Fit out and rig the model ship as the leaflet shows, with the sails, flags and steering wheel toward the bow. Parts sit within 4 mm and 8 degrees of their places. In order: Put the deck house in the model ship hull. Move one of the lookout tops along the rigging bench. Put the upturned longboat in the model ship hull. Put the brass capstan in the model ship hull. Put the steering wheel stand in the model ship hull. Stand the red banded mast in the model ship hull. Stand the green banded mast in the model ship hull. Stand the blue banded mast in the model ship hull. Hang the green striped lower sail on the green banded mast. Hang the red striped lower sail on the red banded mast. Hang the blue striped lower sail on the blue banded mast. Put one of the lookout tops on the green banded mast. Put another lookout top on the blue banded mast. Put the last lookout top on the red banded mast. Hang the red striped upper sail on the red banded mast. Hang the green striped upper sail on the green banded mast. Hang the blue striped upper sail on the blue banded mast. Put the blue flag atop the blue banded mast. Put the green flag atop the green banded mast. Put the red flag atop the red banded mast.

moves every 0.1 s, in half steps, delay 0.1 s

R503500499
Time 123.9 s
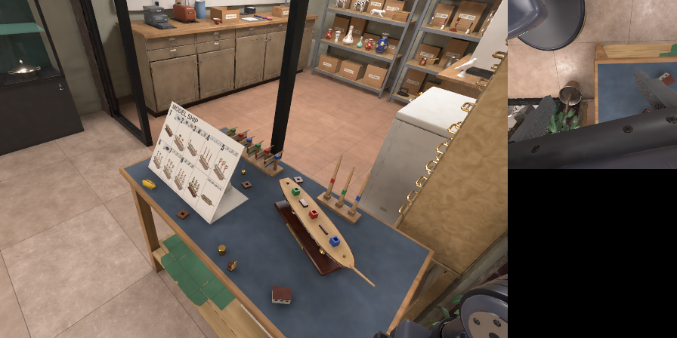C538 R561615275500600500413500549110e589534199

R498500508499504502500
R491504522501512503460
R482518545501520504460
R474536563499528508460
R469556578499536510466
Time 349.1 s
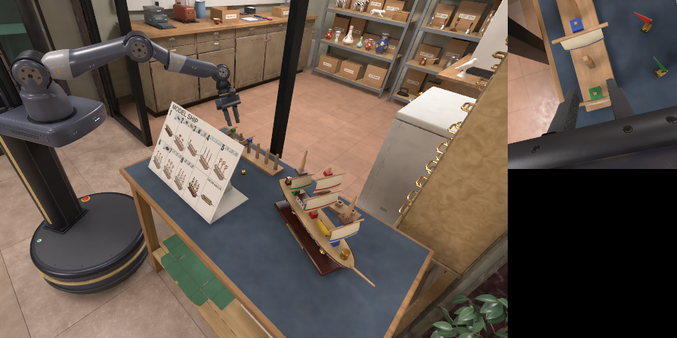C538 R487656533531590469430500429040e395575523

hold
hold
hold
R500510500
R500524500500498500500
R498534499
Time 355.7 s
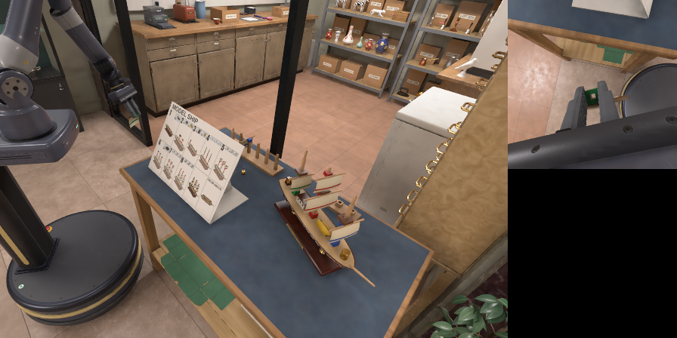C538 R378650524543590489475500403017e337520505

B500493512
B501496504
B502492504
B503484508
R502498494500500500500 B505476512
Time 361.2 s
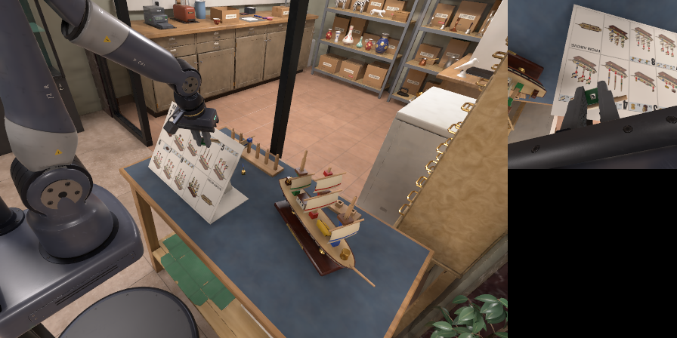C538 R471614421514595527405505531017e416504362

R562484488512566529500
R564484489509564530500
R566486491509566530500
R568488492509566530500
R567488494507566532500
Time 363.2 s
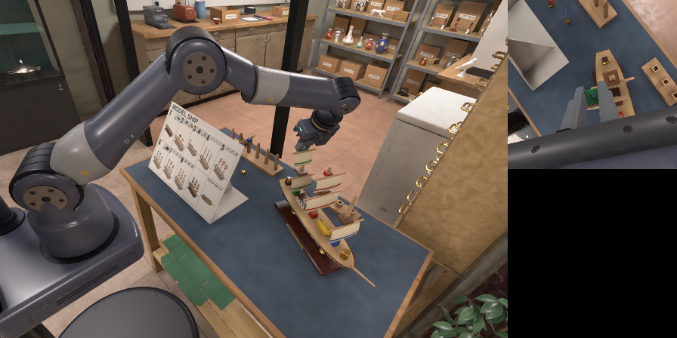C538 R543612422482590540592500540017e476538374

R498498499
hold
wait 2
R496496499
hold
R496498499
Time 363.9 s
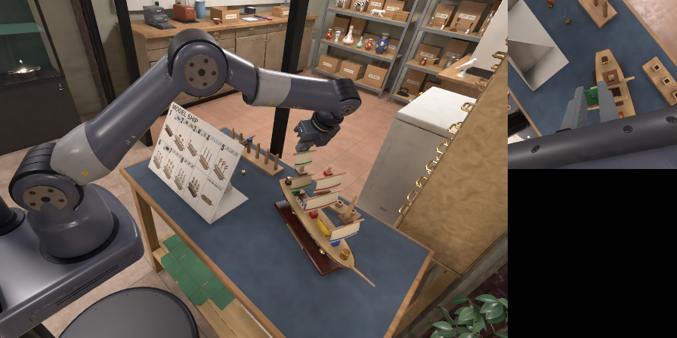C538 R543612422482590540592501540017e476539374

R496498499
hold
hold
R503500505
R508500513
R512502516
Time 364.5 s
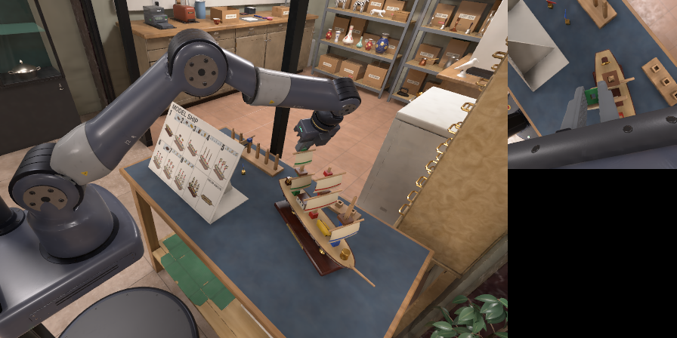C538 R543612423482590540592501540017e476539375

R512502514
R510500514
R508502513501500498500
R508502513
R507502511
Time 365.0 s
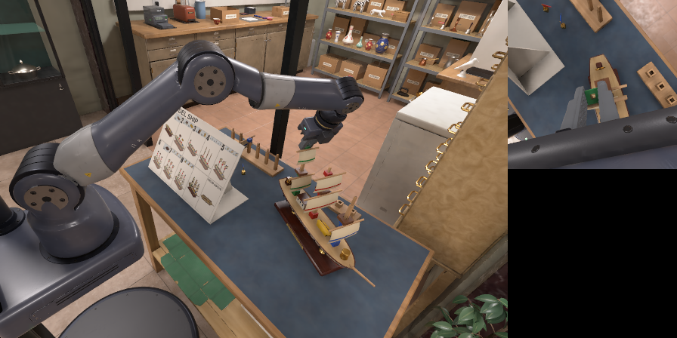C538 R547613428483590540591500540017e479544377

R504506508
R501508504
R499508502
R500510500
R499514497
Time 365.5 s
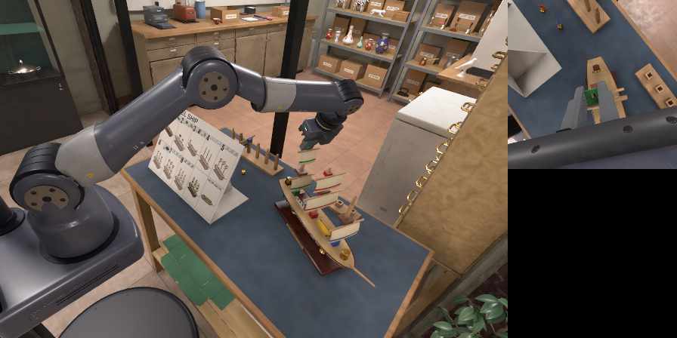C538 R548615429483590540591500540017e481547378

R499518497
R498526499
R498532499
R497526501
R496516499
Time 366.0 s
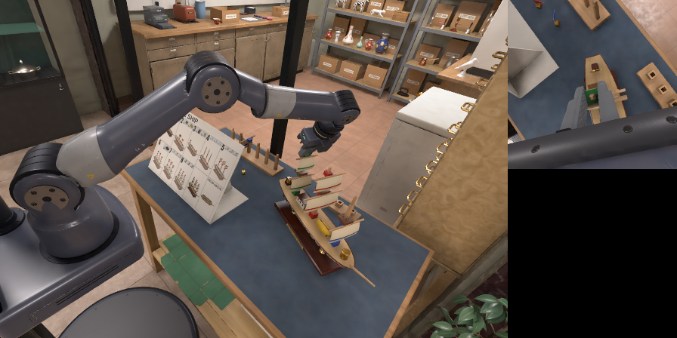C538 R548622430482590540591500540017e482549379

R496508499
hold
hold
R498504499497498501517
hold
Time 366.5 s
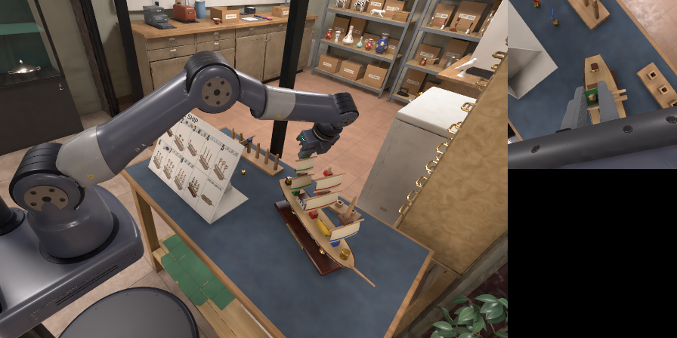C538 R548623430483590540591500540018e482549379

R498502499500500500500
hold
R499484497
R499466497
R498448499
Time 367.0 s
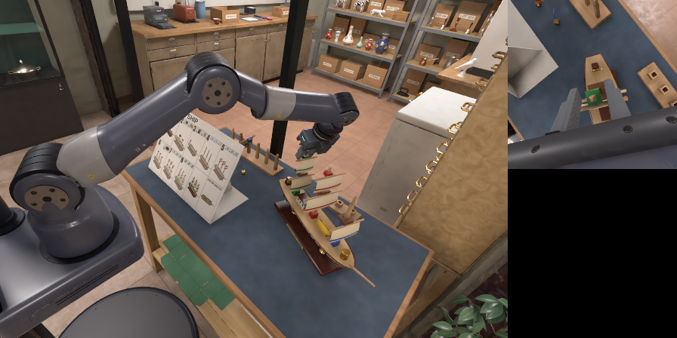C538 R548622430482590539591500541034e482550379

R498436499501498498500
R494446506502486492512
R488472517505472485500
R485496529507456477500
R482506536509444471500
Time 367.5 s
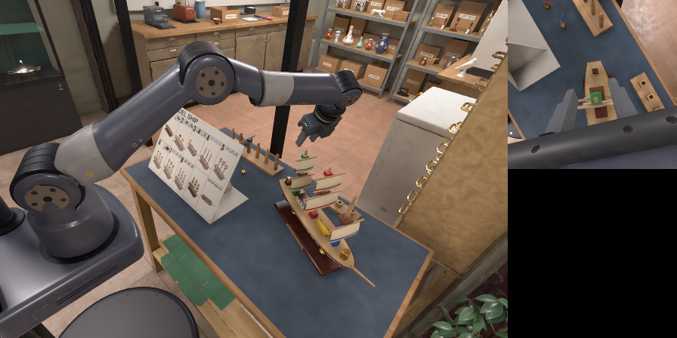C538 R547611432484591539584492554046e479545379

R478510541508438467500
R477512541507436464500
R477512541507436464500
R479514540506436466500
R479516540506436466500
